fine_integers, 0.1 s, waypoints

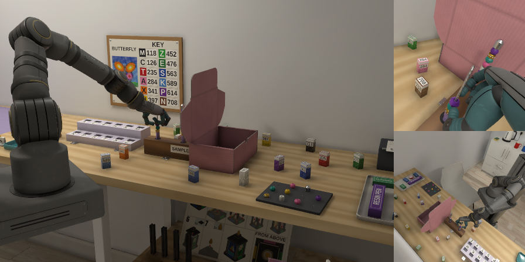R 516 250 102, 31 29 -91, 69 -73 0, 13, tips 14 22 91, 14 57 92, 6 37 62. Base. Camera -170 -1005 498, 54 80 -28, 83 -56 -1
51628,24979,10192,-27132,-10831,-6028,1250,1413,2179,9060,1438,5724,9199,569,3655,6167,0,0,0

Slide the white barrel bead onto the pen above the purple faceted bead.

50198,22758,11915,-27147,-10763,-6008,1367,1415,2096,9062,1441,5838,9198,570,3662,6103,-12,0,1
